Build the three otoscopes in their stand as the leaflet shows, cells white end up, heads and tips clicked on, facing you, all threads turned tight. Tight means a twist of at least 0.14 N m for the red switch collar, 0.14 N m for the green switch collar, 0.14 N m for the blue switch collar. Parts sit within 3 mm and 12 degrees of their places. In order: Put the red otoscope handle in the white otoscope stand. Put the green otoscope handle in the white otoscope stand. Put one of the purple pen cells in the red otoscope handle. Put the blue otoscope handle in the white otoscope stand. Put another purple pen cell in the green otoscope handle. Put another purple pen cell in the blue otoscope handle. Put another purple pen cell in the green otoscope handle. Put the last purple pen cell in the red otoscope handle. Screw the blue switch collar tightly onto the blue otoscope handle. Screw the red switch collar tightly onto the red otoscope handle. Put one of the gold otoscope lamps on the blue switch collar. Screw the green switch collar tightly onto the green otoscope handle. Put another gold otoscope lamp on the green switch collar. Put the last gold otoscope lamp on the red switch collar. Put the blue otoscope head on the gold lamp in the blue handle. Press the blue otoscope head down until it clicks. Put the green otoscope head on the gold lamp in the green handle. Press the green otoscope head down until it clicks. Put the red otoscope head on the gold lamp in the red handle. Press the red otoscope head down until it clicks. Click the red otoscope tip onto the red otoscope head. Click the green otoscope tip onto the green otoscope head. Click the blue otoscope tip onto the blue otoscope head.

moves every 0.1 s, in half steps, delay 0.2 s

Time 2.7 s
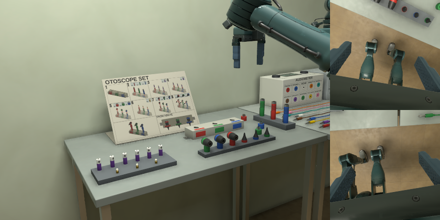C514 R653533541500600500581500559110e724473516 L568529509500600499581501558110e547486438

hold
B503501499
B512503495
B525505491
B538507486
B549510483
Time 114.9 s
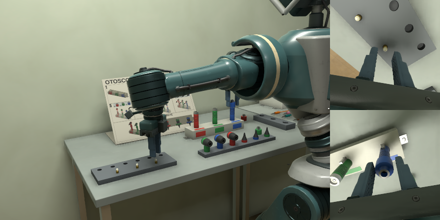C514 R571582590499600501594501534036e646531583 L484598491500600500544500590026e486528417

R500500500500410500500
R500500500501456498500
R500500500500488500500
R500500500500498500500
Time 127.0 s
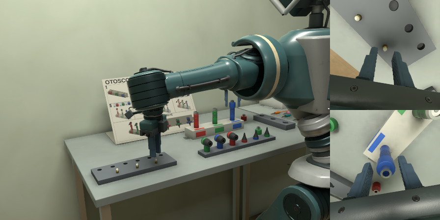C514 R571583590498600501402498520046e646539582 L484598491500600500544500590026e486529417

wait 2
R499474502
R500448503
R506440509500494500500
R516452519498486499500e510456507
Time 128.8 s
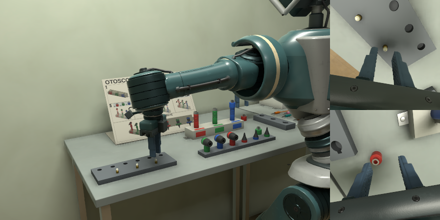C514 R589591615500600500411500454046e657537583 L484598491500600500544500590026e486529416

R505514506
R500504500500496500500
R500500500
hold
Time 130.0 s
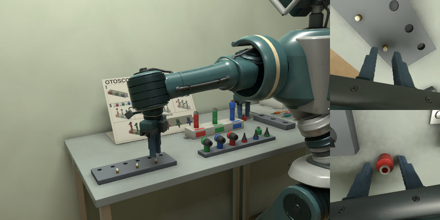C514 R592607620500600501419501441046e656543582 L484598491500600500544500590026e486529416

R502500501500500500477
hold
hold
hold
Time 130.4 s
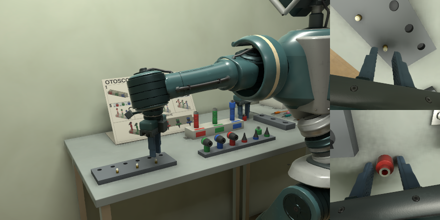C514 R592608620500600501419501441036e656544581 L484598491500600500544500590026e486529416

hold
hold
R500500500500500500493
hold
R500500500500500500504
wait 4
R494478495500496500500
R484454488500490500500
R468434476500482500500
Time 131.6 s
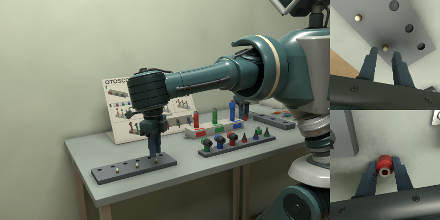C514 R592608620500600501419501441028e656544581 L484598491500600500544500590026e486529416

R453426463500476500500
R443422455498472499500
R440422453498470499500
R440422453500468500500
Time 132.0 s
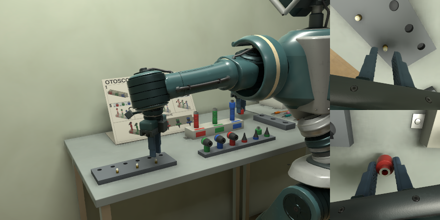C514 R586596615500600501427501432028e654539583 L484598491500600500544500590026e486529416

R440424450500466500500
R435436447500466500500
R426452442500466500500
R419474437498466499500
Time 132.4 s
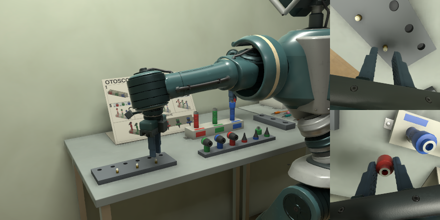C514 R574579605500600501445501417028e645531583 L484598491500600500544500590026e486529417

R417490433498468499500
R416500432500468500500
R415502434502468501500
R415504434500468500500
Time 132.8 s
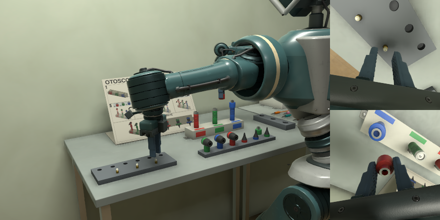C514 R557572592501600500467501406028e630527580 L484598491500600500544500590026e486529417

R416504432500468500500
R417506433499470502500
R423508440499474502500
R443512455500480500500
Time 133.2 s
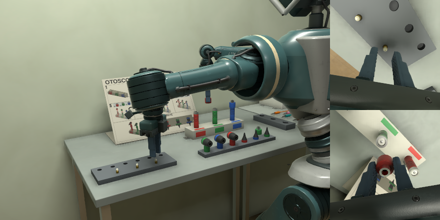C514 R539573578501600501490501401028e613526571 L484598491500600500544500590026e486529417

R466514472502484501500
R486510489
hold
R500502500
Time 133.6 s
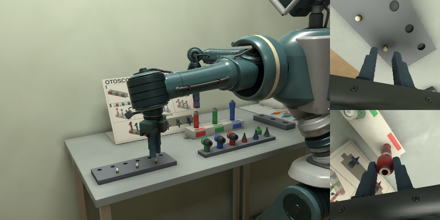C514 R527575568501600501506501400028e601526562 L484598491500600500544500590026e486529417

hold
R500500500
hold
hold
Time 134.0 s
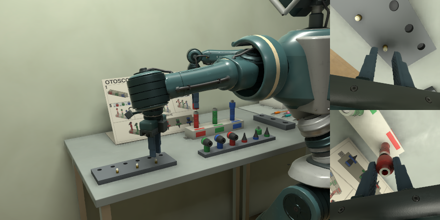C514 R526576568500600501507501400028e601526561 L484598491500600500544500590026e486529416

R500508500
R502516501
R502516501
R502512501
R500510500
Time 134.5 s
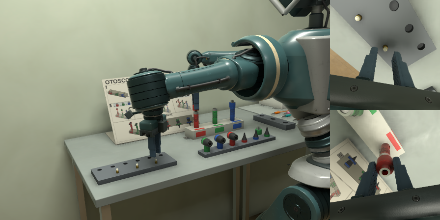C514 R526578568500600501507501400028e601527561 L484598491500600500544500590026e486529416

R500512500
R500512500
R500512500
hold
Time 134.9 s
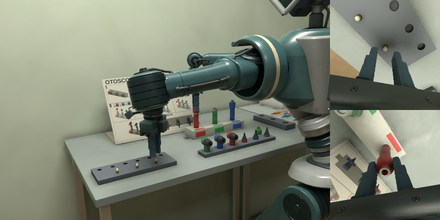C514 R526580568500600501507501400028e601529562 L484598491500600500544500590026e486529416

hold
hold
R500508500500540500500
R500506500500582500500
R500506500500602500500
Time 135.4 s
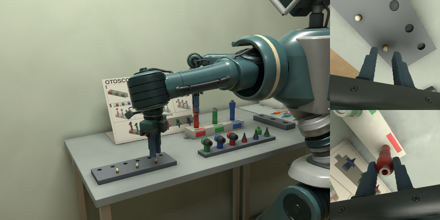C514 R526581568500600501507501400028e601529561 L484598491500600500544500590026e486529416

R500506500502604501500
R500506500502604501500
R502506501500604503500
R502504501500606503500
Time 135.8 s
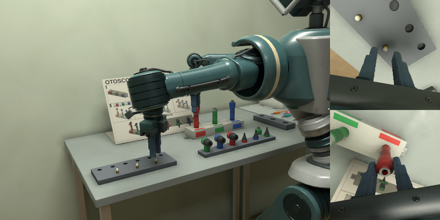C514 R526581568501600501445501416028e601529561 L484598491500600500544500590026e486529416

R500504500500606500500
R500504500500604500500e498512496
R500504500502604501500
R500504500502606501500
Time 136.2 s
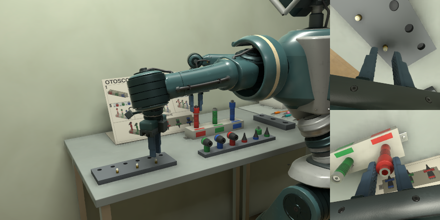C514 R526581568500600501403500476028e601530561 L484598491500600500544500590026e486529416

R500504500500606503500
R500502500500606503500
R500502500500604503500
R500502500500604500500
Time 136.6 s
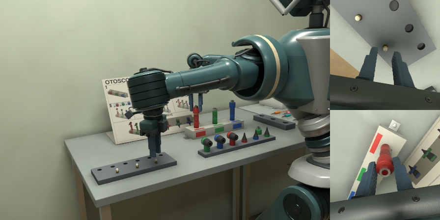C514 R527581568500600501413500549028e601532561 L484598491500600500544500590026e486529416

R499502502500598500500
R499502502502562501500
R502502501502524501500
hold
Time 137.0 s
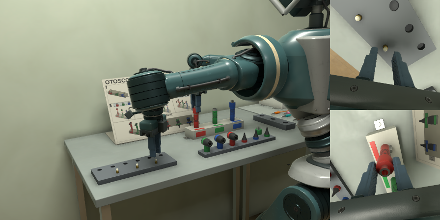C514 R526581568501600500468500595028e600532561 L484598491500600500544500590026e486529416

R500502503
R500502503501500498510
R500502503501500498508
hold
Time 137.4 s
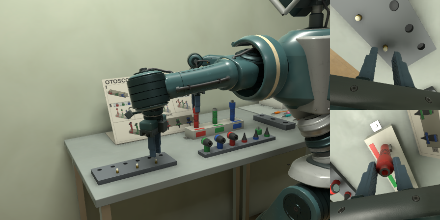C514 R527581568500600500478500598028e601533561 L484598491500600500544500590026e486529416

hold
R498498499500492500500
R498500499500454500500
R500500500500412500500
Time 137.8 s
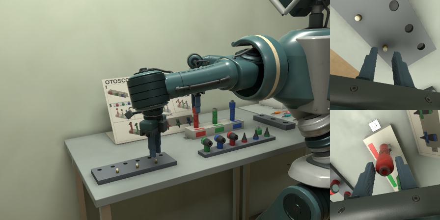C514 R527581568501600501479499598036e601533561 L484598491500600500544500590026e486529417

R500500500498390499500
R500500500498386499500
R500500500498386499500
R500500500498386499500
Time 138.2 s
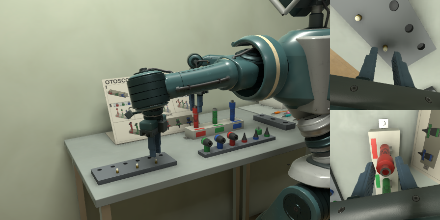C514 R527581568500600501432500573036e601532561 L484598491500600500544500590026e486529416

R500500500500384500500
R500500500500384500500
R500500500498386499500
R500500500500386497500
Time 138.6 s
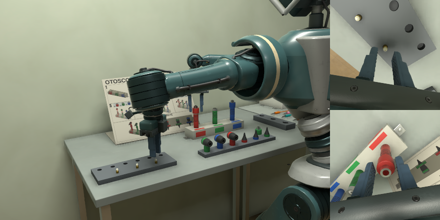C514 R526581568501600500401500510036e601530561 L484598491500600500544500590026e486529416

R500500500500386500500
R500500500498386499500
R500500500498386499500
R500500500498386499500e498504499
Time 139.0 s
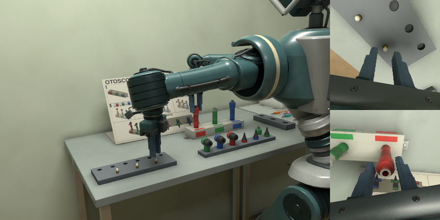C514 R526581568500600501433501426036e601529562 L484598491500600500544500590026e486529416

R500500500500386500500
R500500500500384500500
R500500500498384499500
R500500500500386497500
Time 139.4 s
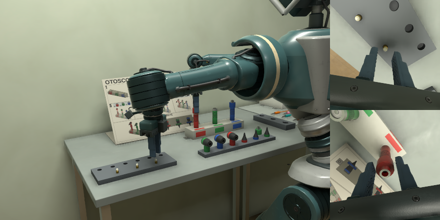C514 R526581568500600501510501400036e601529562 L484598491500600500544500590026e486529416

R500500500498386499500
R500500500498384499500
R500500500498386499500
R500500500500386500500
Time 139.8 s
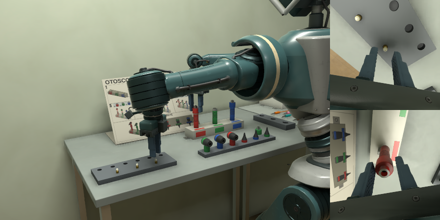C514 R527581568501600501573500432036e601528562 L484598491500600500544500590026e486529416

R500500500500386500500
R502500501500386497500
R500500500500384497500
R500500500498384499500
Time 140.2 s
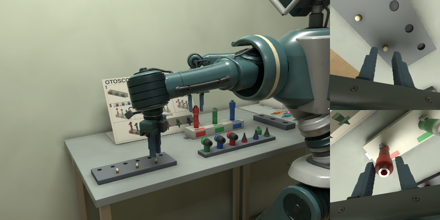C514 R526581568500600501600500509036e601528562 L484598491500600500544500590026e486529416

R500500500498386499500
R500500500498394499500
R498500499500430500500
R500500500500472500500
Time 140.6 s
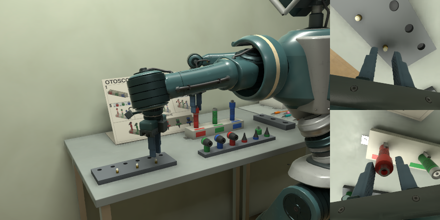C514 R527581568500600501561499580036e601527562 L484598491500600500544500590026e486529416

hold
R500500500500502500487
R500500500
R500500500500500500500
